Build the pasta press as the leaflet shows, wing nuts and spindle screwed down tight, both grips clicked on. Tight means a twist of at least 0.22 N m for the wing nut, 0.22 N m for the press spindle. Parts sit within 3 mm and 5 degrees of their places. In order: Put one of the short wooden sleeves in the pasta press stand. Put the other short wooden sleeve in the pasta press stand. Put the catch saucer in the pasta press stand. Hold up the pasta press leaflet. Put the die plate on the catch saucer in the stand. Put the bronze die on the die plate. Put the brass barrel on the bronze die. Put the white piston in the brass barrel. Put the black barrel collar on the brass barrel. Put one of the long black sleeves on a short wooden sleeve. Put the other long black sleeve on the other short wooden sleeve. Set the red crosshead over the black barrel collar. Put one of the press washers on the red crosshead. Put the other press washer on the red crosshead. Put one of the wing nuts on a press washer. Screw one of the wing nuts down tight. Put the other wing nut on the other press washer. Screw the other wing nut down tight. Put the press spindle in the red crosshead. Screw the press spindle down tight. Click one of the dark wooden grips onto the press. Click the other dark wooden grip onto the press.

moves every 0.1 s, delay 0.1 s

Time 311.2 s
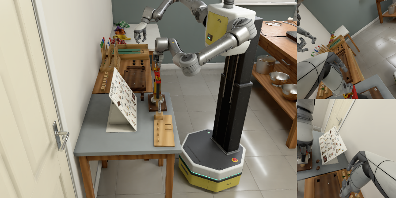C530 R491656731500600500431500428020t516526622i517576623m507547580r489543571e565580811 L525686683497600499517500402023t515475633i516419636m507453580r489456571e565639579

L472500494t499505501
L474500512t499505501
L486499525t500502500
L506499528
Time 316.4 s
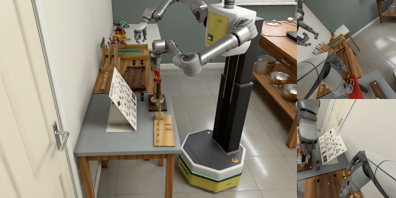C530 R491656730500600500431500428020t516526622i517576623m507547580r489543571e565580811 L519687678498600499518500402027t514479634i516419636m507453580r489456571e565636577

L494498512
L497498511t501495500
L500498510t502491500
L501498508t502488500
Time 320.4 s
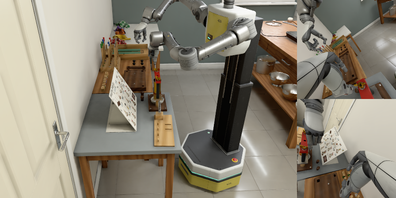C530 R491657730500600500431500428020t516526622i517576623m507547580r489543571e565580811 L516674679498600499518500402027t514479634i516419636m507453580r489456571e562629578

Lt496526499i505477500m497456550
Lt497523497i507479497m499443541
Li505487497m502449519
Lm503471504
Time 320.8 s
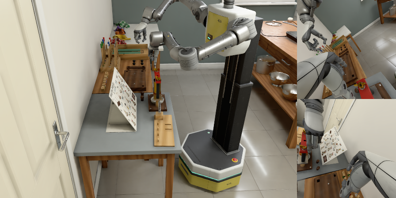C530 R491657730500600500431500428020t516526622i517576623m507547580r489543571e565580811 L516674679498600499518500402082t510504634i522394636m504416632r489456571e562629578

hold
hold
hold
L503499489500496500500t501494501i500506501m500503500e503497491
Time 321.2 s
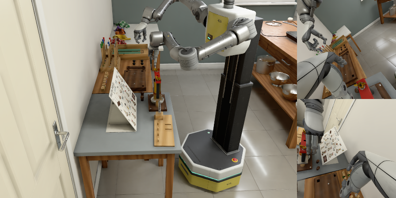C530 R491657730500600500431500428020t516526622i517576623m507547580r489543571e565580811 L516674679498600499518500402104t509510633i525388635m507388636r489456571e562629578

L504499477500492500500t502490501i500510501m500507500e509499481
L505499465500487500500t502488501i500512501m500510500
L506499460500484500500t502489500i501511500m500511500
L507499458500482500500t502489500i501510500m500511500
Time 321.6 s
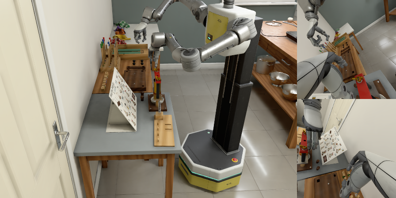C530 R490657730500600500431500428020t516526622i517576623m507547580r489543571e565580811 L517674671498600499528500404089t510500634i525397636m507394636r489456571e566629570

L506499459500481499500t502489500i500510500m500511500
L505499460500481499500t502489500i500510499m500511499
L505500461500481500500t502489500i500511499m500511499
L506500462500482500500t502490500i500511500m500511500
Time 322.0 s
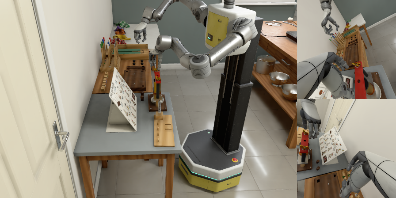C530 R491656730500600500431500428020t516526622i517576623m507547580r489543571e565580811 L519674654499600499552500415062t512487634i526410636m507408636r489456571e576632557

L506501462500482500500t501491500i500511500m500511500
L505503463500481500500t501492500i500506500m500511500
L505506464500481500500t500498500i500504500m500505500
L505511465500481499500t500498500i500503500m500504500
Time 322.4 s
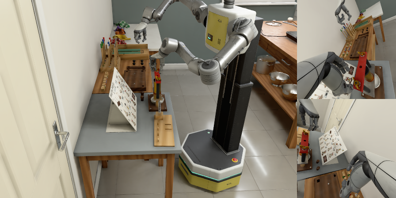C530 R491657730500600500431500428020t516526622i517576623m507547580r489543571e565580811 L521675639499600499573500432037t514476634i526423635m507422635r489456571e587636548

L505515467499481499500t500498500i500501500
L505520469499482500500t501482496i499508498m500509497r500500498
L505524471500482500500t500499500i500501500m500501500r500501500
L504528474500481500500t500493498i499504499m500504499r500500499
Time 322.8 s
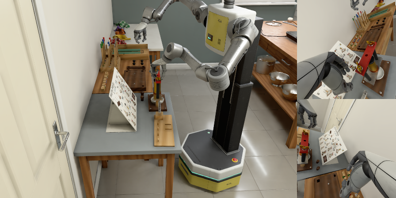C530 R491657730500600500431500428020t516526622i517576623m507547580r489543571e565580811 L522681625500600499589500454028t515471634i526426635m507427635r489456571e597642543

L504532477500481500500t499508502i500497501m500496502r500500501
L504536479500481500500
L503538480500482500500m500497501
L503539480499484500500e519524508
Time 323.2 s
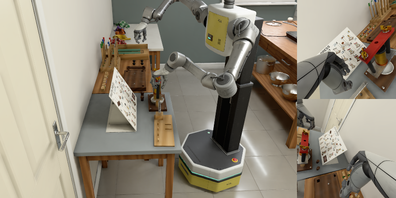C530 R491657730500600500431500428020t516526622i517576623m507547580r489543571e565580811 L524694615501600500598499480027t515470634i525427635m507427635r489457571e607653544

L503539481499486501500e518521508
L503533487
L503524493500497500500
L502513497
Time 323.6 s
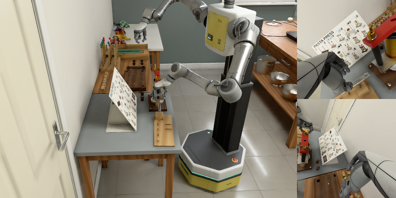C530 R491657730500600500431500428020t516526622i517576623m507547580r489543571e565580811 L524709608500600500600500499030t515472634i525427635m507426635r489457571e615661547

L501504499
hold
hold
L501507500500500501500
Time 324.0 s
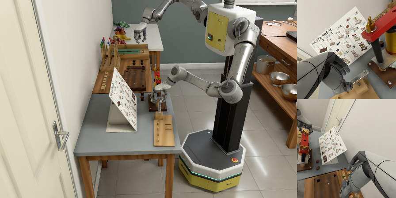C530 R491657730500600500431500428020t516526622i517576623m507547580r489543571e565581811 L524713607501600500600499499030t515472634i525427635m507426635r489457571e616663547

L501516500
L501522500500500501500
L501521500
L501517500
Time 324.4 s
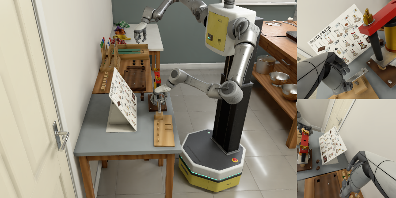C530 R491657730500600500431500428020t516526622i517576623m507547580r489543571e565581811 L524718607500600500600500499030t515472634i525427635m507426635r489457571e617665549

L501513499
L501507499
hold
hold
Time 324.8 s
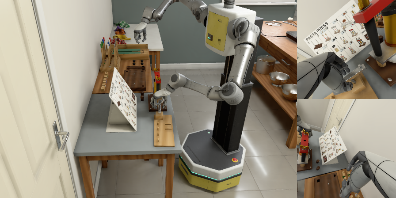C530 R491657730500600500431500428020t516526622i517576623m507547580r489543571e565581811 L524724607500600500600500499030t515472634i525427635m507426635r489457571e619668551

hold
Lt501495500i500502500m500504500
Lt501494500i500504500m500505500
Lt501494500m500505500
Lt501495500i500504500m500505500
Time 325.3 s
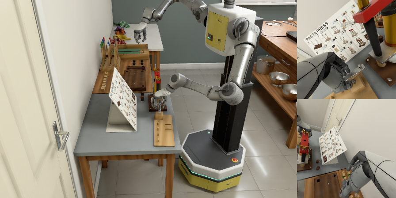C530 R491657730500600500431500428020t516526622i517576623m507547580r489543571e565581811 L524724607500600500600500499022t516468634i525429635m507430635r489457571e619668551

Lt501496500i500504500m500505500
Lt501496500i500504500m500505500
Lt501496500i500504500m500506500
Lt500501500i500504500m500500499
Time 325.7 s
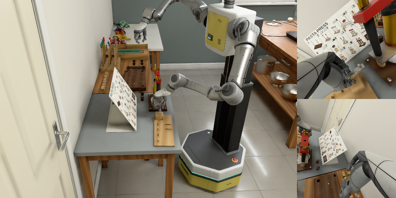C530 R491657730500600500431500428020t516526622i517576623m507547580r489543571e565581811 L524724607500600500600500499014t516464635i525433635m507435636r489457571e619668551

Lt501494498i500502499m500503498
Lt502483494i499506498m499507496r500500498
Lt503473490i498510496m499512495r500500497
Lt503471489i498512496m499514494r500500497
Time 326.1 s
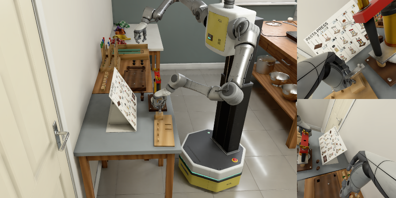C530 R491657730500600500431500428020t516526622i517576623m507547580r489543571e565581811 L524724607500600500600500499012t516463634i525435635m507436635r489457570e619668551

L501496500t503473489i498513495r500500497
L501490500t503474489r500500497
L501481499t502474489r500500497e494491493
L501472500t502474489r500500497e492487491
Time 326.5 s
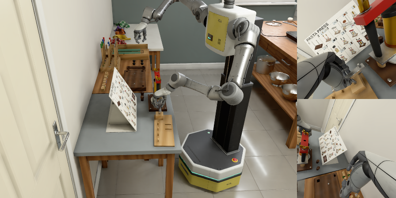C530 R490657730500600500431500428020t516526622i517576623m507547580r489543571e565581811 L524722608500600500600500499010t517462634i525435635m507436635r489456566e619668551

L501461502500502500500t502474489r500499497e488482489
L501451506500507500500t502474489r500499497e484476486
L501445509500512500500t502474489r500499497e481469483
L501444511500517500500t502474489r500499498e480463482
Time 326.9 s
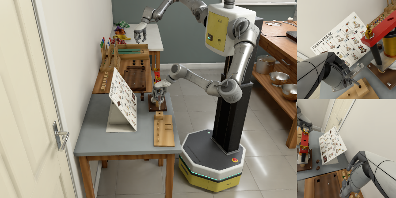C530 R491657730500600500431500428020t516526622i517576623m507547580r489543571e565580811 L524706609499600500600501493010t517462634i525435635m507436635r489456563e615661546

L500445511500519500500t502474489e479459483
L500447510500520500500t502474489r500498499e480457484
L501449510500520499500t502474489
L501451510500520499500t502474489
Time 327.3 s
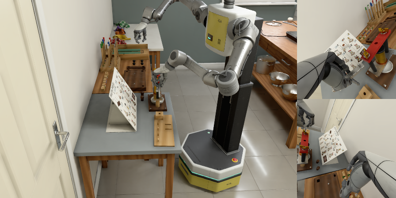C530 R490657730500600500431500428020t516526622i517576623m507547580r489543571e565580811 L524685614499600499594501467010t517462634i525435635m507436635r489454561e607646539

L501452510500520500500t502474489
L500452510501520500500t502474489
L500455516501521500500t502474489
L500460524501520500500t502474489
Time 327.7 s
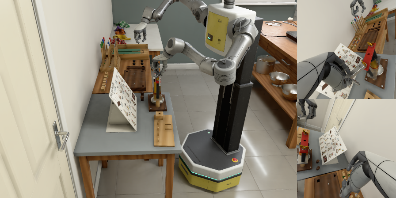C530 R490657730500600500431500428020t516526622i517576623m507547580r489543571e565580811 L524666618499600499581500442010t517462634i525435635m507436635r489453560e600629535

L500470534500520500500t502474489
L499482542500520500500t502474489
L498492547500520500500t502474489
L499500550501520500500t502474489
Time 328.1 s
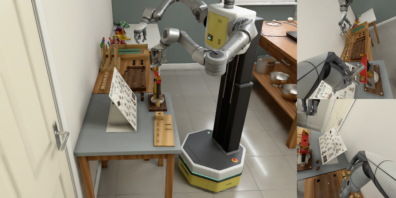C530 R491657730500600500431500428020t516526622i517576623m507547580r489543571e565580811 L523656633499600499561500421010t517462634i525435635m507436635r489453560e589619540

L499507550501519500500t501474489
L500515548500518500500t501474489
L500520537500513500500t501474489
L501520523501507500500t501474489
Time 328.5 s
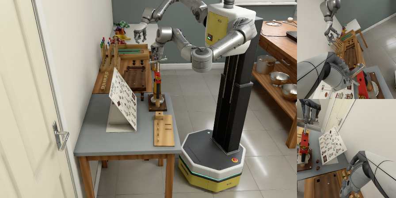C530 R490657730500600500431500428020t516526622i517576623m507547580r489543571e565580811 L522661654500600499538499407010t517462634i525435635m507436635r489453560e575620553

L502514509t501474489
L502506502t501474489
Lt501474489
Lt501474489
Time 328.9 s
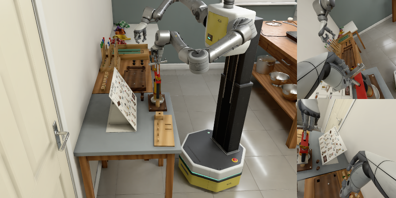C530 R491656730500600500431500428020t516526622i517576623m507547580r489543571e565580811 L522666658500600500535500406010t517462634i525435635m507436635r489453560e572625558

Lt501474489
L501499499500501501500t501474489
L502501498501502502500t501474489
L502502497502503503500t501474489
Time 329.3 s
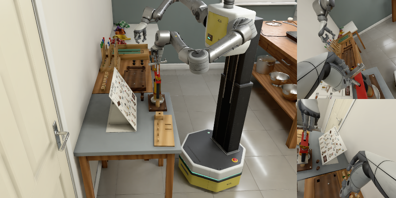C530 R490657730500600500431500428020t516526622i517576623m507547580r489543571e565580811 L521666658499600500534500406010t517462634i525435635m507436635r489453560e572625558

L502502497503503502500t501474489
L501502498502503502500t501474489
L501504499501501501500t501474489
L502504500500504500500t501474489
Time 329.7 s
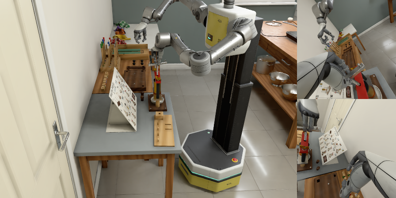C530 R491656730500600500431500428020t516526622i517576623m507547580r489543571e565580811 L521668657496600503530504405010t517462634i525435635m507436635r489453560e574627556

L502501500500512500500t501474489
L501499499500518500500t500475489
L501499499500520500500t500475489
L501499499500521500500t500475489
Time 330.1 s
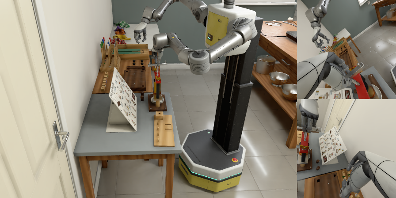C530 R491657730500600500431500428020t516526622i517576623m507547580r489543571e565580811 L521669657497600504513504401010t517462634i525434635m507436635r489453560e573625557

L501498499500521500500t500475490
L501498499500520500500t500475490
L501499499500520500500t500475490
L501498499500520500500t500475490
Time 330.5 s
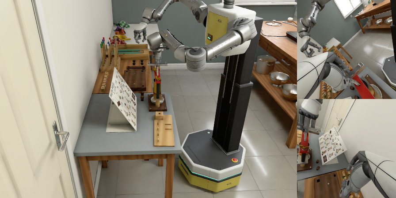C530 R490657730500600500431500428020t516526622i517576623m507547580r489543571e565580811 L521669657498600505484504401010t517462634i525435635m507436635r489453560e569623561

L501498499500520500500t500475490
L501498499500520500500t500475490
L501498499500521500500t500475490
L501498499500516500500t500475490e489493516
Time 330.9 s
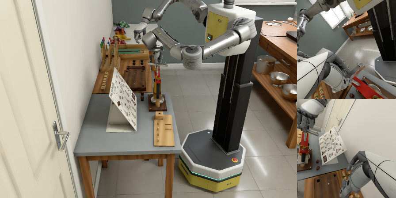C530 R490657730500600500431500428020t516526622i517576623m507547580r489543571e565580811 L521669657500600506456505410010t517462634i525434635m507436635r489453560e565622567

L501496499499508500500t500475490
L501495499t500475490
Lt500475490m499514493
Lt499475490
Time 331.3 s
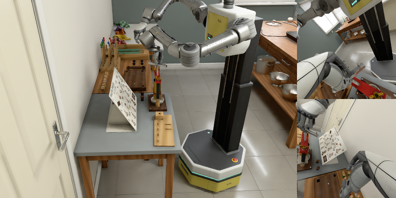C530 R490657730500600500431500428020t516526622i517576623m507547580r489543571e565580811 L521669657501600505446504416010t517462634i525434635m507436636r489453560e563620571

Lt499475490
Lt499475490
L501496499t499487496i499507498m500507497
Lt500499500i500500501m500501500
Lt500501500i500499500m500499500
hold
Lt500501499i500500499m500500499
Li500499499m500499499
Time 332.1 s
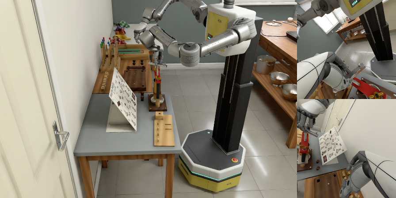C530 R491656730500600500431500428020t516526622i517576623m507547580r489543571e565580811 L521668657500600505447504416015t516464634i525432636m507434636r489453560e562620571

Lt499505499i500495499m500495499
Lt499509500i500491499m500491499r500502505
Lt498511501i500489501m500489500r500503507
Lt498512501i500489501m500489500r500503507
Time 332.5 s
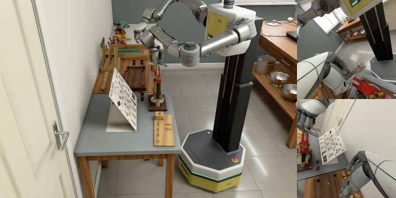C530 R490657730500600500431500428020t516526622i517576623m507547580r489543571e565580811 L521669657500600505447504416027t515470633i525426634m507427635r489455563e562620571

Lt498511500i500489500m500490500r500501506
Lt498511500i500489500m500490500
Lt498511500i500489500m500490500r500500503
Lt498512500i500489500m500489500
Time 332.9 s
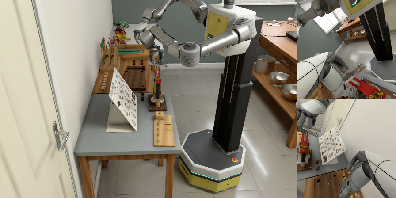C530 R490657730500600500431500428020t516526622i517576623m507547580r489543571e565580811 L521669657500600505447504416054t513483634i525412635m507414635r489456570e562620571

Lt498512500i500489500m500489500
Lt498511500i500489500m500489500
Lt498511500i500489500m500489500
Lt498511499i500490500m500489500
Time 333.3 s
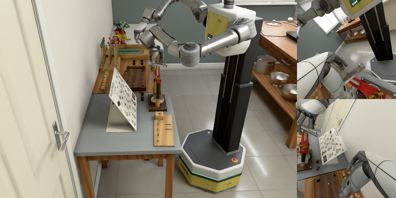C530 R490657730500600500431500428020t516526622i517576623m507547580r489543571e565580811 L521669657501600505447504416083t511498634i525397636m507400635r489457571e562620571

Lt498511499i500492499m500489500
Lm500492500
hold
hold
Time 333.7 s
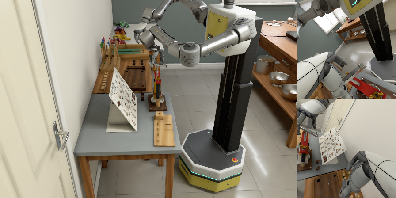C530 R490657730500600500431500428020t516526622i517576623m507547580r489543571e565580811 L521669657501600505447504416104t509510633i525391636m507388635r489457571e562620571

L503500506
L507500517
L509500526
L508500528
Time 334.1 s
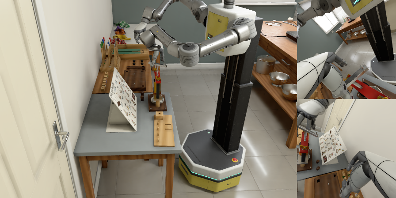C530 R490657730500600500431500428020t516526622i517576623m507547580r489543571e565580811 L522669662501600505447504416104t509510633i525392636m507387635r489457571e562620573

L506500527500497501500
L504499526500492501500
L509500524500487501500
L519500520500485500500t501496502
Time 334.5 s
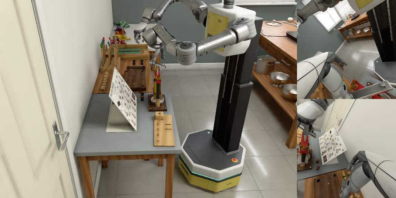C530 R490657730500600500431500428020t516526622i517576623m507547580r489543571e565580811 L524669673500600504453503412104t508514632i525392636m507387635r489457571e559621579

L525501508500485500500t501495502
L526501492500485500500t501493503
L515501478499485501500t501494502
L498501469499485501500e515498472
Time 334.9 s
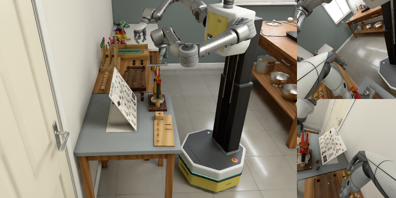C530 R490657731500600500431500428020t516526622i517576623m507547580r489543571e565580811 L532670675499600502472502404102t509508634i525392636m507387635r489457571e562622574

L480501474500485500500e509496483
L465502485499485500500t499508498
L461503502499485500500t499510497
L466501520499486501500t499509497
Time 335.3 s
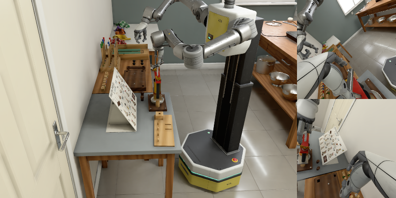C530 R491656730500600500431500428020t516526622i517576623m507547580r489543571e565581811 L523670666498600501493501400100t509506634i525392636m507387635r489457571e565621567

L484501530499488501500t499504499
L505499531499493501500
L523499521500497501500t501494502
L534500506t501492503
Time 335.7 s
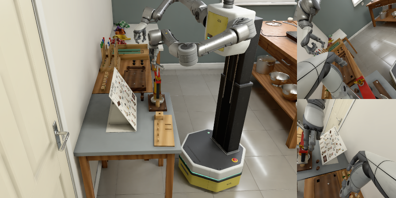C530 R490657730500600500431500428020t516526622i517576623m507547580r489543571e565580811 L518671677498600499507499400104t508517631i525392636m507387635r489457571e561621575

L532500489t501492503
L522501474
L503501469t500499500
L485502471t499506498
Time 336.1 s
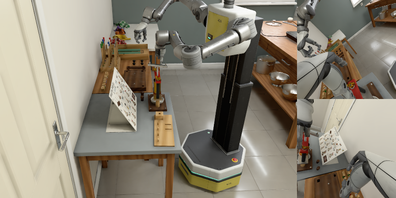C530 R491656730500600500431500428020t516526622i517576623m507547580r489543571e565580811 L528671673497600500507500400096t510501635i525392636m507387635r489457571e564623569

L472502483t499511497
L468501501500500500500t498511497
L476500518t499507498
L491499530
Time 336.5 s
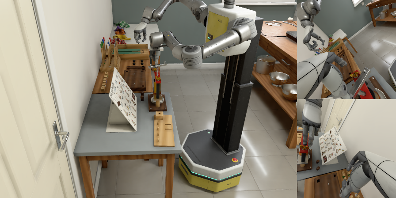C530 R490657730500600500431500428020t516526622i517576623m507547580r489543571e565581811 L517672668498600500508500400104t508514632i525392636m507387635r489457571e565622568

L509499530t500498501
L526500522t501494502
L533500505t501492503
L533501487t501491503e511503479
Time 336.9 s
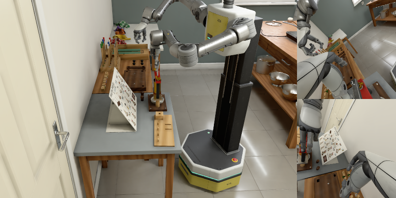C530 R490657731500600500431500428020t516526622i517576623m507547580r489543571e565580811 L520672679497600499507499400104t508516631i525392636m507387635r489457571e561623576

L522500473
L504500467t500499500
L485501473
L471502484t498511497
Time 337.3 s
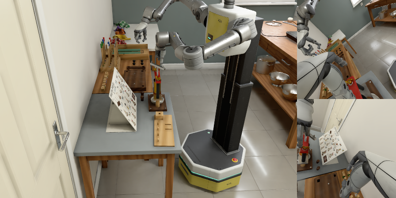C530 R491656730500600500431500428020t516526622i517576623m507547580r489543571e566580811 L527673669497600500508500400095t510501635i525392636m507387635r489457571e566623567

L469501502t499510497
L476500519t499506498
L492499529
L510499530t500498501
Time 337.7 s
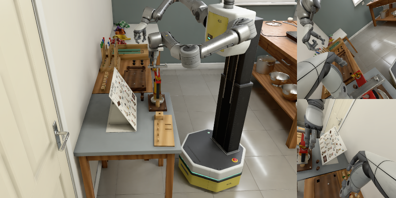C530 R490657730500600500431500428020t516526622i517576623m507547580r489543571e565580811 L516674671498600499508500400104t508516631i525392636m507387635r489457571e563622571

L525500520t501496501
L534500505t501494502
L532501489t501492502
L522501476t501495501
